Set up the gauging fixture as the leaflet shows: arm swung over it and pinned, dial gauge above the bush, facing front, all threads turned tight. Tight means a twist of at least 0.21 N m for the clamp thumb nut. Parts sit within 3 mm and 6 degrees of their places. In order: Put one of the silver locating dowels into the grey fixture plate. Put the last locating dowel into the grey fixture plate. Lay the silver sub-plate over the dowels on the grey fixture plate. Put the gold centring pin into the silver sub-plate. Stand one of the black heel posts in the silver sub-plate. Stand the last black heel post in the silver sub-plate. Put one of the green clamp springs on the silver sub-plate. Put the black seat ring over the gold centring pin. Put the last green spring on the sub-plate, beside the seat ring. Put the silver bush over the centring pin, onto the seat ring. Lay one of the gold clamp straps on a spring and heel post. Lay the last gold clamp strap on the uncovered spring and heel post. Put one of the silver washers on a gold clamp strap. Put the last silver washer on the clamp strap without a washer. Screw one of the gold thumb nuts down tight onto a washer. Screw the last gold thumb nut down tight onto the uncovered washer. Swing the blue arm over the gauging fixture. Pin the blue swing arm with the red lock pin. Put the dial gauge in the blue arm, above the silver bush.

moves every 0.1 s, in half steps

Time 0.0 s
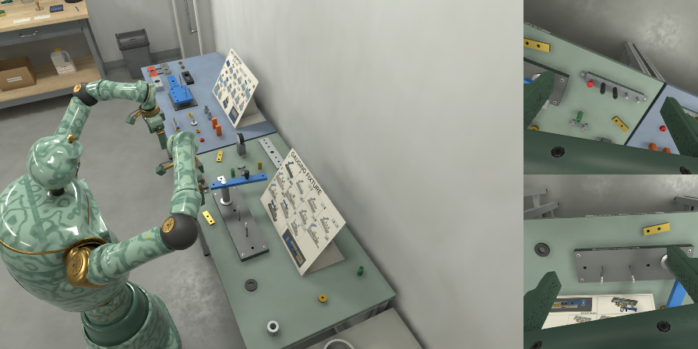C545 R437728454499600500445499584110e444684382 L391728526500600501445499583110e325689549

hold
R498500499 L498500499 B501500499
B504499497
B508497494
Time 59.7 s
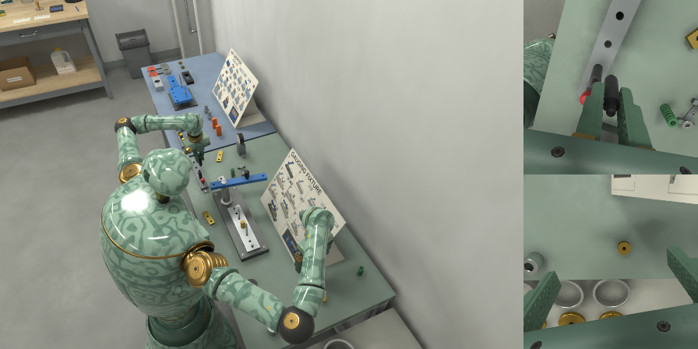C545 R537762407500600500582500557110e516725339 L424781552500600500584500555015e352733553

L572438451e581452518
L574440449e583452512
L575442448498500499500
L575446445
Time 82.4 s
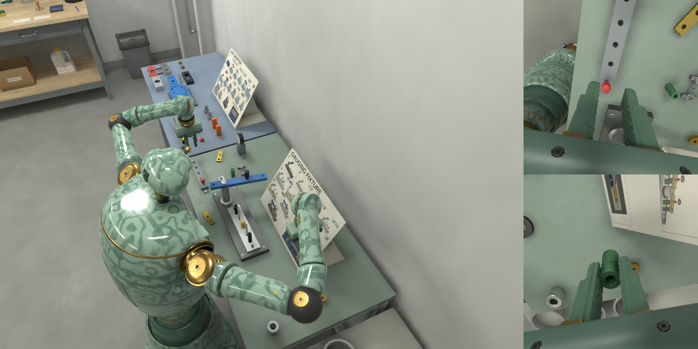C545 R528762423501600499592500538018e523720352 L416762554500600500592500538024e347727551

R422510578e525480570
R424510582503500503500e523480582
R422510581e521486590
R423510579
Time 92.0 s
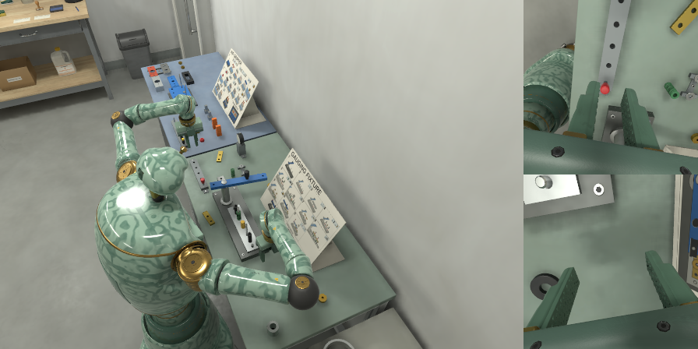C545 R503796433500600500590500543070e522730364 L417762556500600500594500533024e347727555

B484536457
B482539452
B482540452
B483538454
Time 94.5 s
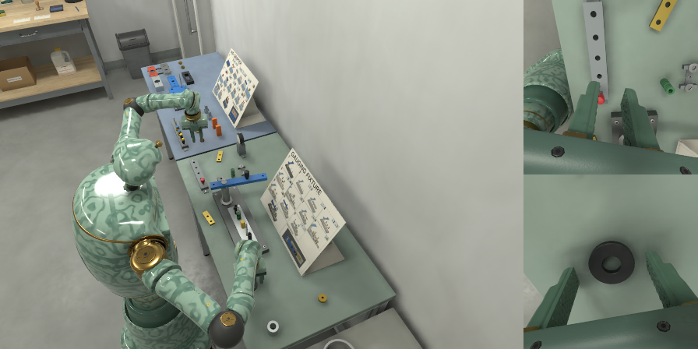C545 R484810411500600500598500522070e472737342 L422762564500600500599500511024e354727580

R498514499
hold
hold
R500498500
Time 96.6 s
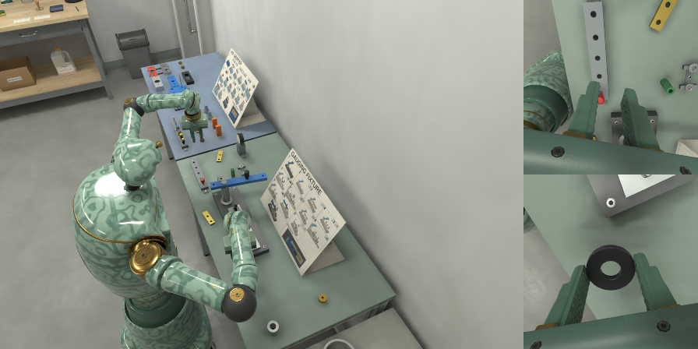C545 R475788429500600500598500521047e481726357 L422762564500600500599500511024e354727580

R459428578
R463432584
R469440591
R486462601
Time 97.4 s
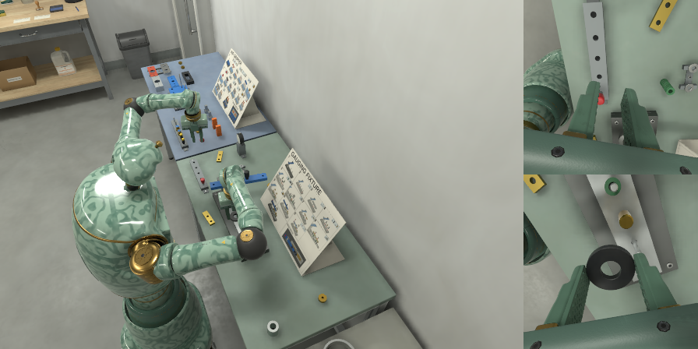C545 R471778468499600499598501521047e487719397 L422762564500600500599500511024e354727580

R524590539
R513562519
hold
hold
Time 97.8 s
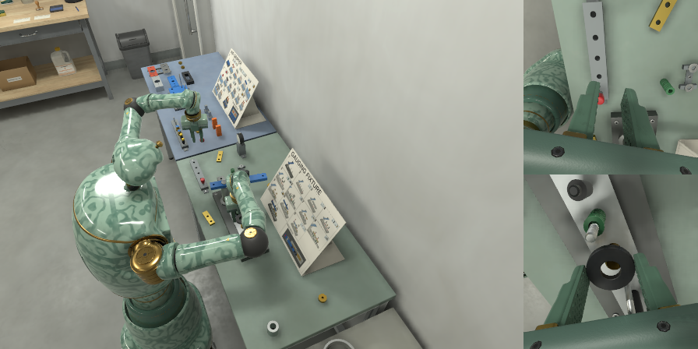C545 R474790473500600500598500521047e488727402 L422762564500600500599500511024e354727580

hold
hold
hold
R501502498
R501506498
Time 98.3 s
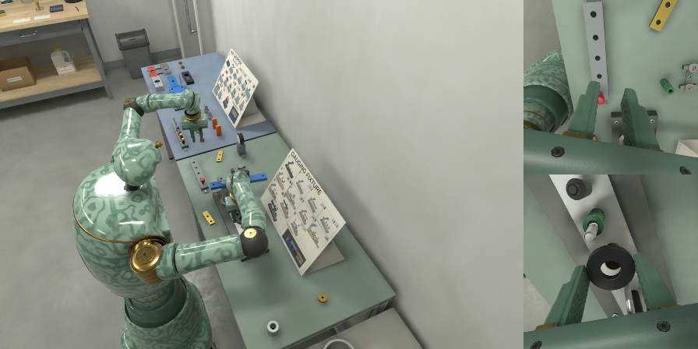C545 R474791473500600500598500521047e488727402 L422762564500600500599500511024e354727580

R503510499499500502500
R503510499
R503508499
R500506500
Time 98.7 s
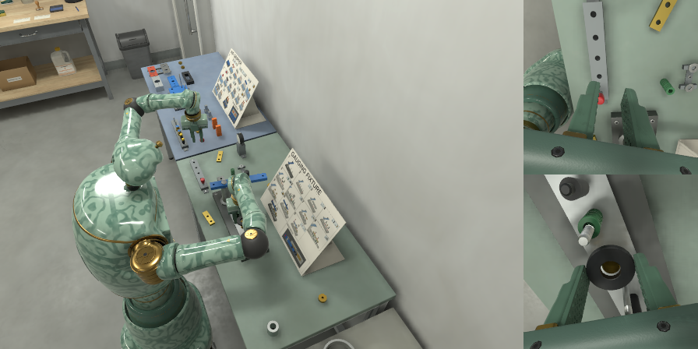C545 R475793473499600500598501521047e488728402 L422762564500600500599500511024e354727580

R500504500
R500506500
R498508499
R498510499
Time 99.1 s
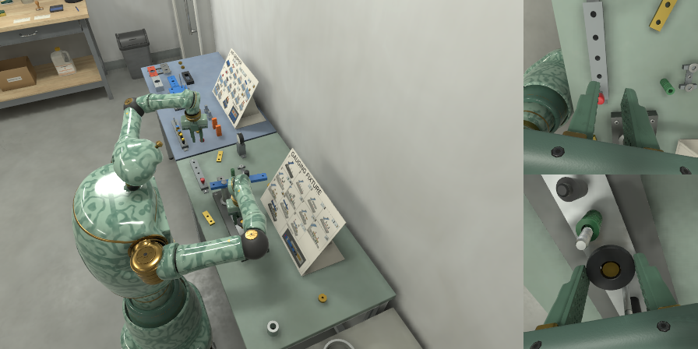C545 R475795473499600500598501521047e489729402 L422762564500600500599500511024e354727580

R498510499
R498510499
R498510499
R500510500
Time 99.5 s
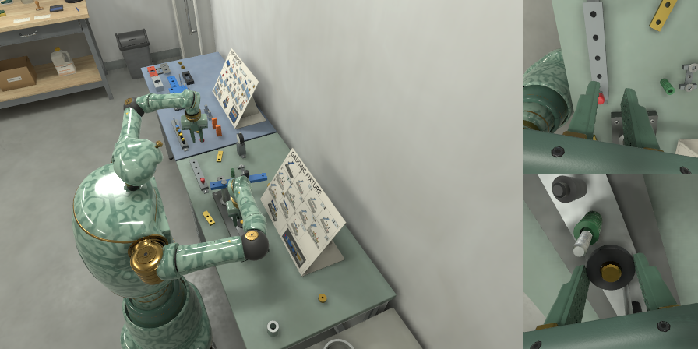C545 R475798473499600500598501521047e489731402 L422762564500600500599500511024e354727580

R500510500
R498510499
R498510499
R500510500
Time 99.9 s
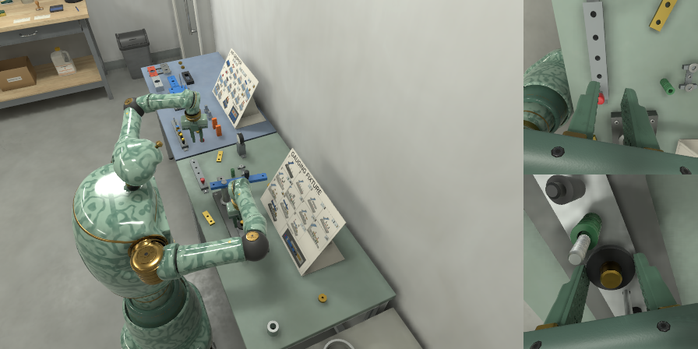C545 R475800473499600500598501521047e489732403 L422762564500600500599500511024e354727580

R500510500
R498510499
R498508499
R498504499
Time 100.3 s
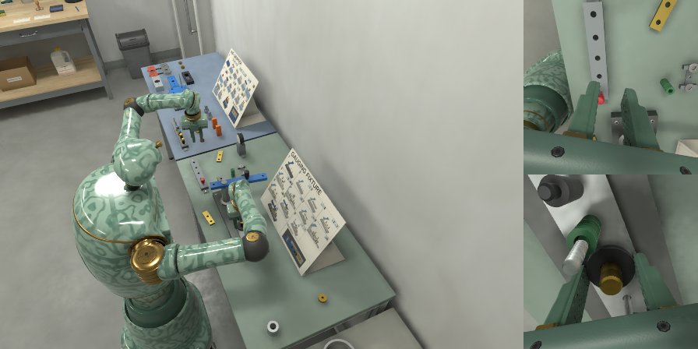C545 R475802473499600500598501521047e489734403 L422762564500600500599500511024e354727580

R498500499502500501510
R498498499502500501509
R500498500
hold
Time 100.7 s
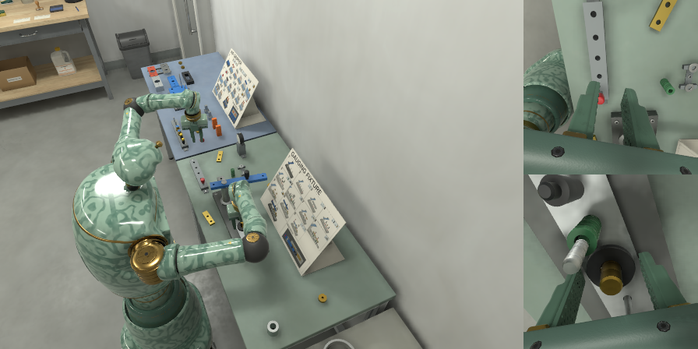C545 R475802473499600501598501521057e489734402 L422762564500600500599500511024e354727580

hold
hold
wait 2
R500460500 L530524491500498500517
R501418498 L561548485500496500500
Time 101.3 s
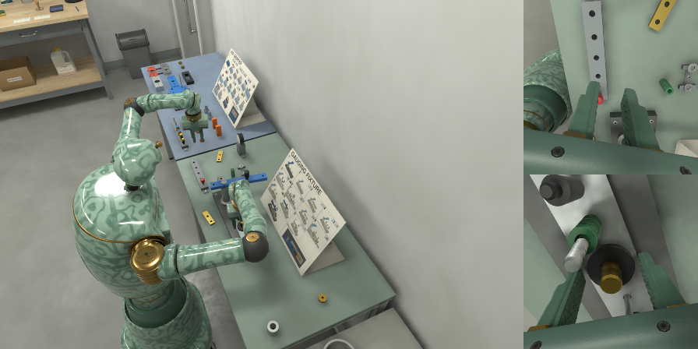C545 R475799473499600501598501521056e489732402 L424764564500600500599500512029e356727580

R504396491498500499500 L573556482500494500500
R505398478498500499506 L573556482501494498500
R513422447 L573556482501494498500
R520454415 L574556480499496497500
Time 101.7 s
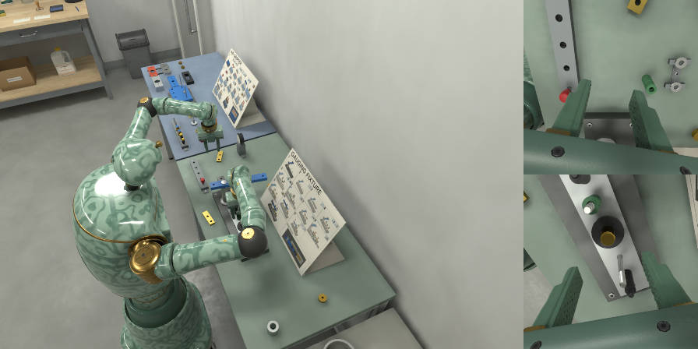C545 R476779468500600500598500521062e488720395 L439776560499600500599501516041e371727581

R526484396 L575558478499496497500
R529506390 L572560481501496498500
R529518390 L564566484501494498500
R529520390498500499500 L554566487501494498500
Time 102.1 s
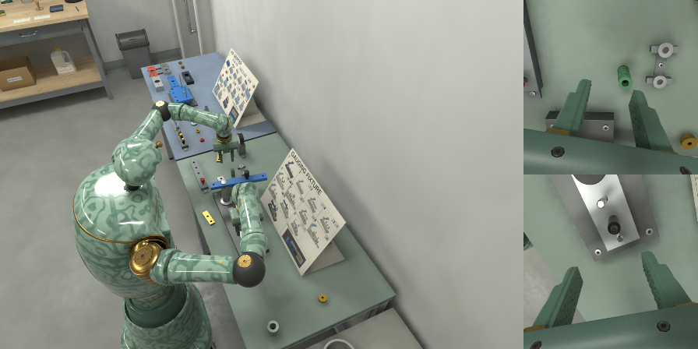C545 R482778445499600501598500521062e485720372 L455789557499600500598501519041e386732578

R529520390 L533542490
R527522389 L511514496499498497500
R527522389
R528520392 L498498499
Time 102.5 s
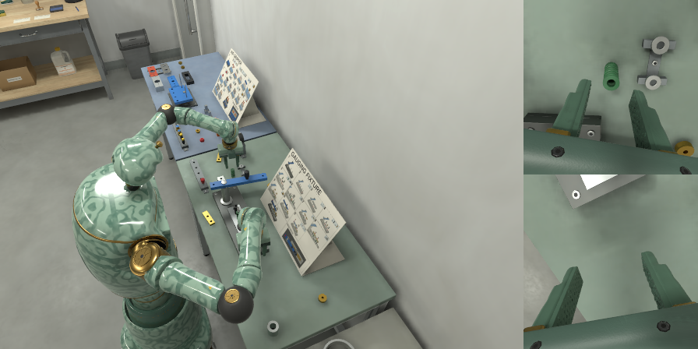C545 R489783422500600501598500521062e476724350 L459795556500600499598500521041e390734577

R528520392
R529522388
R529522388
R529522390
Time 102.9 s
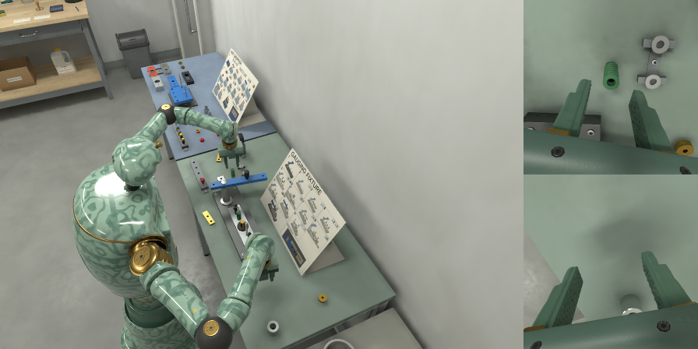C545 R495787399500600501598500521062e463730333 L459795556500600499598500521041e390734577

R529522390
R529526390
R526536396496502498500
R523542408
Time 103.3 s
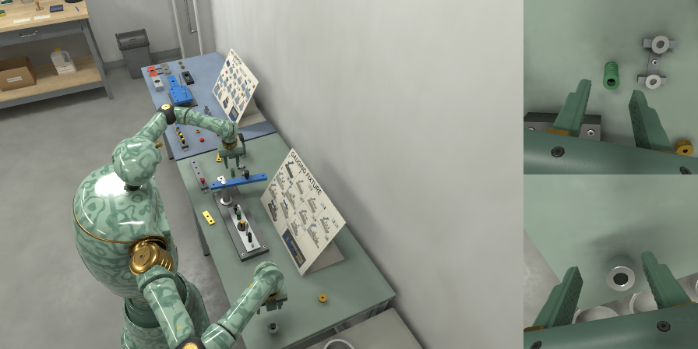C545 R501793377500600501598500521062e450737324 L459795556500600499598500521041e390734577

R512528442
R504512476
hold
hold
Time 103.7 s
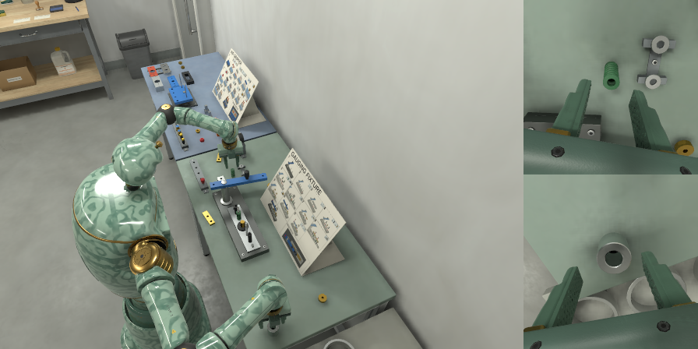C545 R503797369500600500598500521062e447738322 L459795556500600499598500521041e390734577

L499520502
L498538504e500510500
L496540505
L497530501
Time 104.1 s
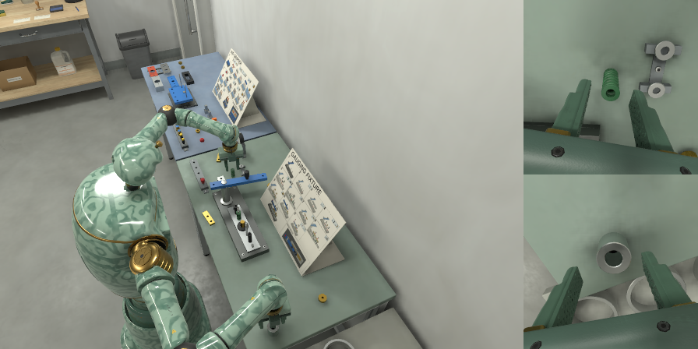C545 R503797369500600500598500521062e447738322 L459801556500600499598500521041e390736577

L498526499
L500522500
L499514502
hold
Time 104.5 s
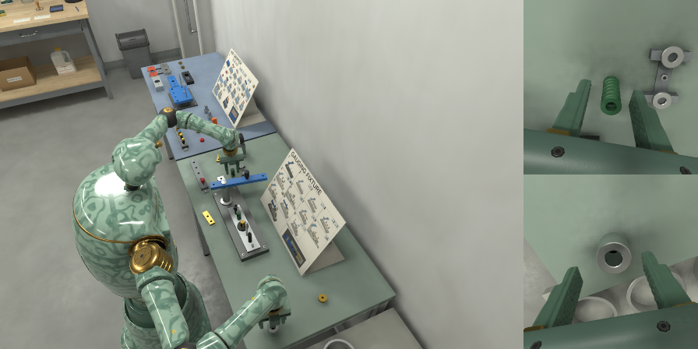C545 R503797369500600500598500521062e447738322 L458806556500600499598500521041e390739577

hold
L498498499503500499460
hold
hold
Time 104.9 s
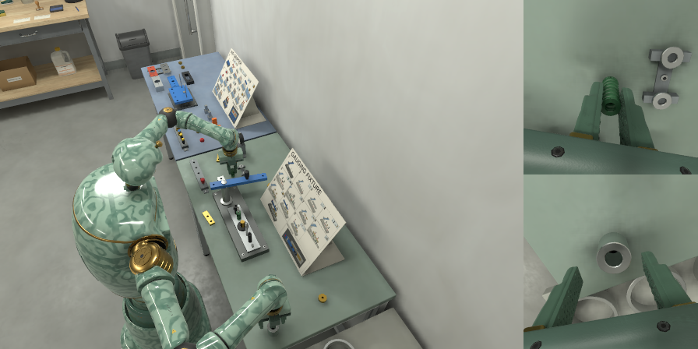C545 R503797369500600500598500521062e447738322 L458806556500600500598499521017e390739577

hold
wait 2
L501462498
L500424496
L493404477
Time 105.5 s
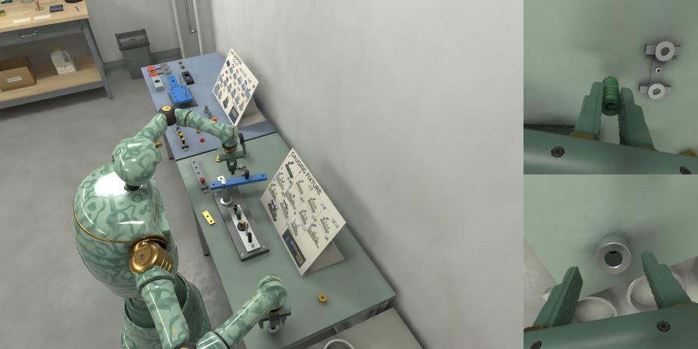C545 R503797369500600500598500521062e447738322 L459798556501600500598499521017e390735577

L486406457499500502500
L482410442
L481414433
L479418428
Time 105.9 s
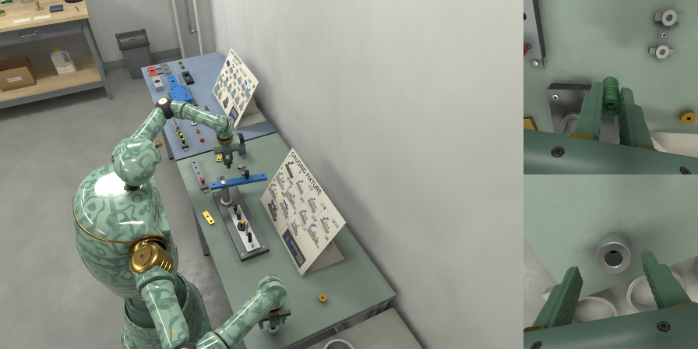C545 R503797369500600500598500521062e447738322 L456781547501600500598499521017e390725576

L481422424
L486430417
L495440408
L507458400
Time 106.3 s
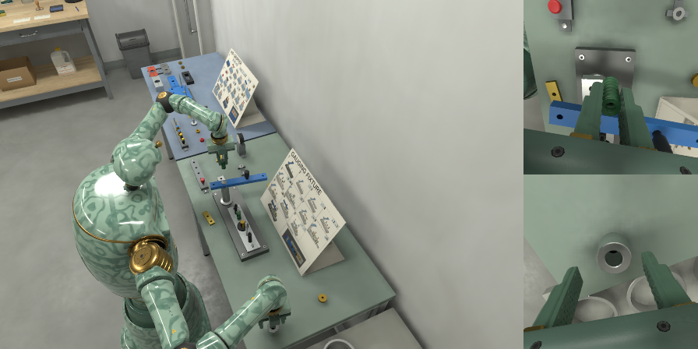C545 R503797369500600500598500521062e447738322 L453764528501600500598499521017e396714571

L519474397
L532492398
L539506397
L542516399
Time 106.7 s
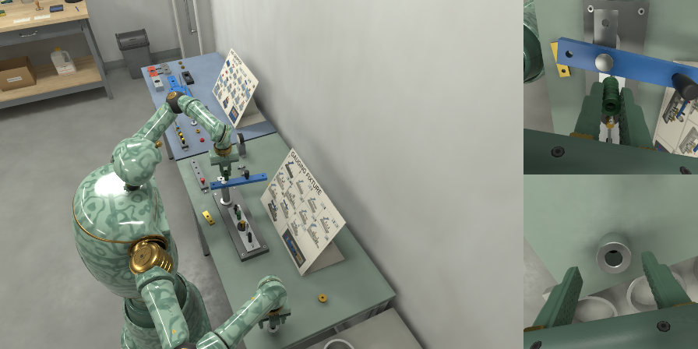C545 R503797369500600500598500521062e447738322 L459762506500600501598500521017e411707559

L546518400498500499500
L545520402
L544522401
L545522402
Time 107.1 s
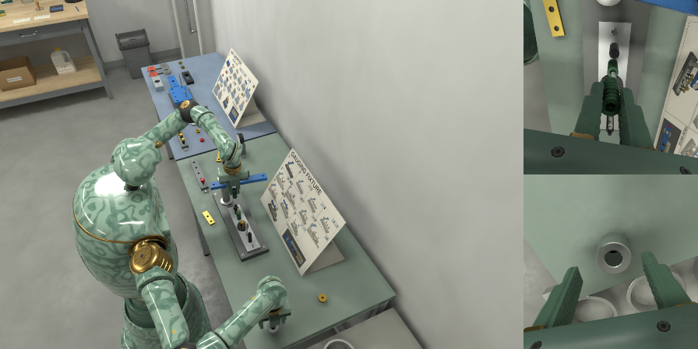C545 R503797369500600500598500521062e447738322 L469766485500600501598500522017e426708542

L545524402
L541534407
L536540418
L523528449
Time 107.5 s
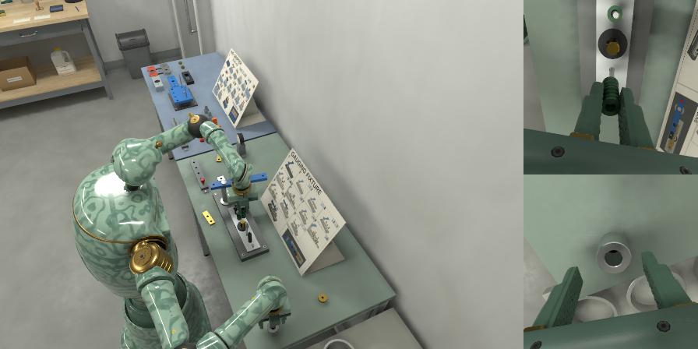C545 R503797369500600500598500521062e447738322 L478773466500600501598500521017e436713524

hold
hold
L499500502
hold
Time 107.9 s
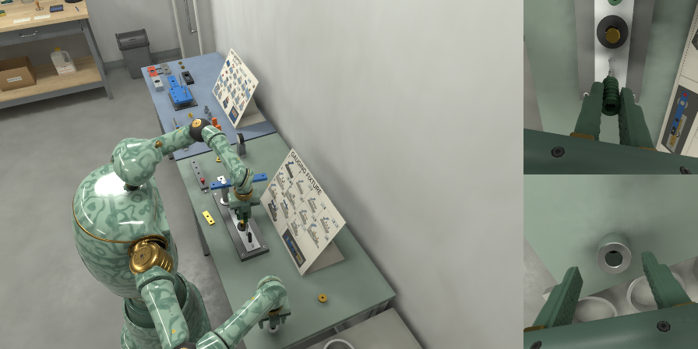C545 R503797369500600500598500521062e447738322 L479774464501600500598499521017e437714522

hold
hold
L500500500
hold
hold
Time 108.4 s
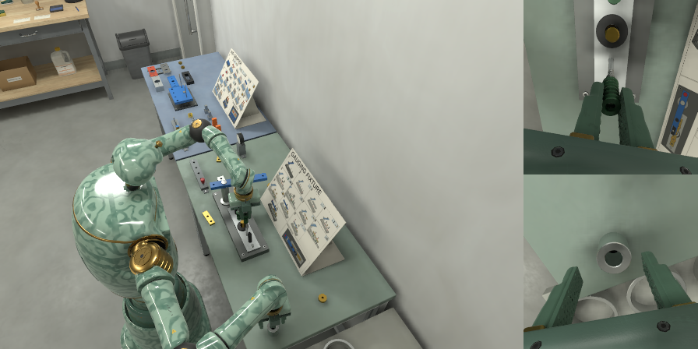C545 R503797369500600500598500521062e447738322 L479774464500600500598499521017e437714522

hold
L498500499
L500506500
L499510502503500499500
L499510502
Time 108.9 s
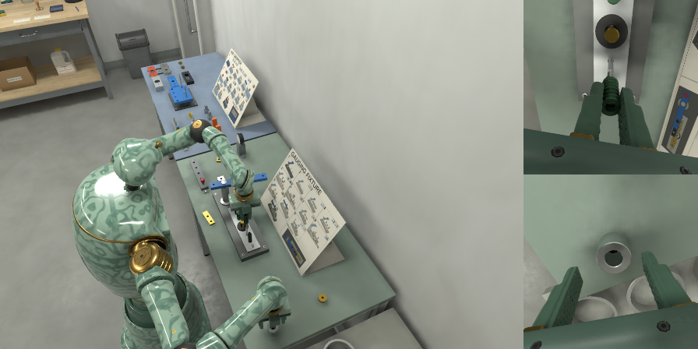C545 R503797369500600500598500521062e447738322 L479776464501600501598499521017e437715522

L500506500
L498506499
L497506501
L499508502
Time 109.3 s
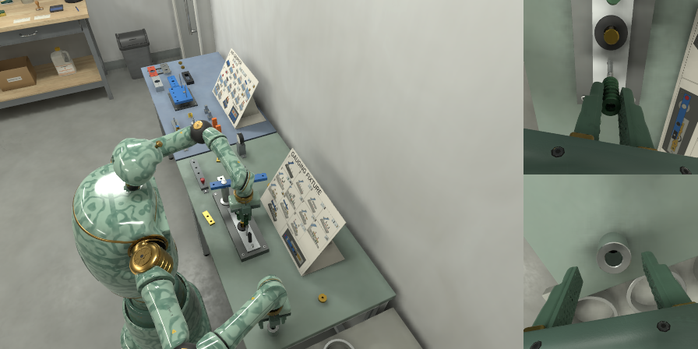C545 R503797369500600500598500521062e447738322 L479777464501600501598499521017e438716522

L500508500
L498510499
L498510499
L500510500
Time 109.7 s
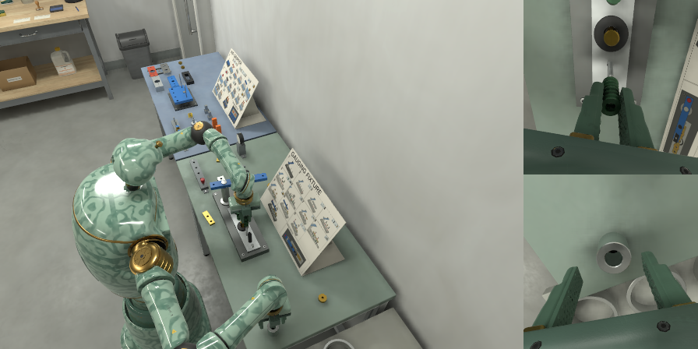C545 R503797369500600500598500521062e447738322 L479780464501600501598499521017e438717522

L500510500e500502500
L498512499
L498510499
L498510499
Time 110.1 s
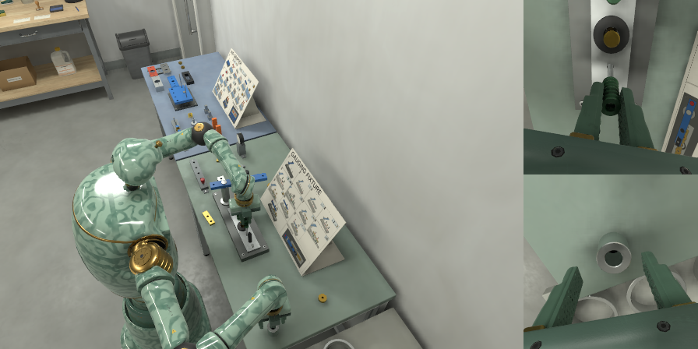C545 R503797369500600500598500521062e447738322 L479782464501600501598499521017e438718522

L499508502
L499508502
L500506500
L498506499
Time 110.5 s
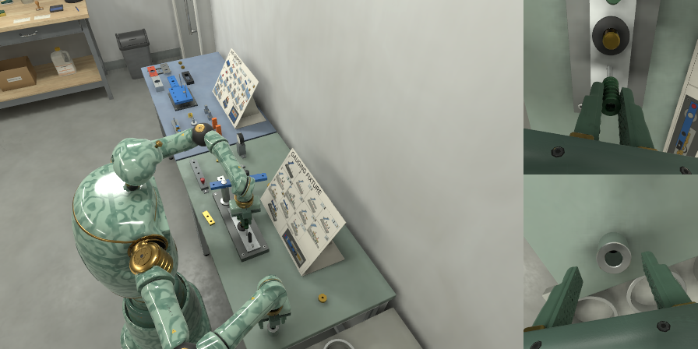C545 R503797369500600500598500521062e447738322 L479784464501600501598499521017e438719522

L498506499
L500510500
L500510500
L498510499
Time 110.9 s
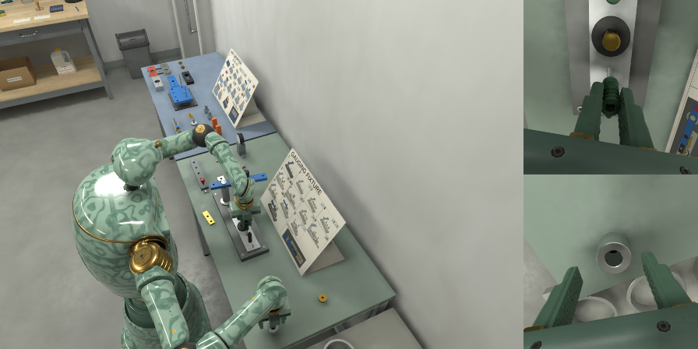C545 R503797369500600500598500521062e447738322 L479786464501600501598499521017e439720522

L498510499
L498510499
L500510500
L500512500
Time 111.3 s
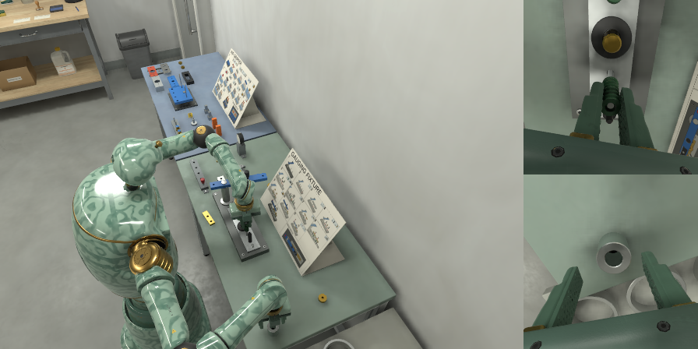C545 R503797369500600500598500521062e447738322 L479788464501600501598499521017e439722522

L498512499
L498510499
L500510500
L500510500
